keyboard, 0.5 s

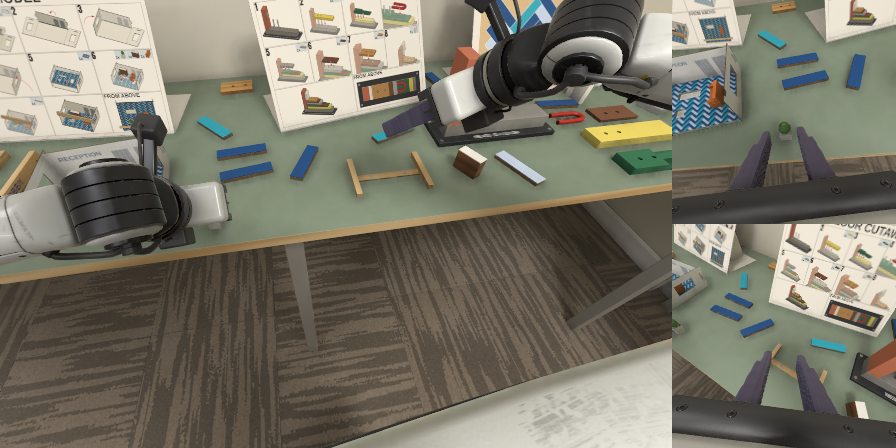R 108 282 439, -42 69 59, 82 0 58, 40. L -221 387 334, -15 77 62, 97 0 23, 42. Base. Camera 448, 0 78 63, 100 0 0

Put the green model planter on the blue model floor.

L> a6 f29 w24
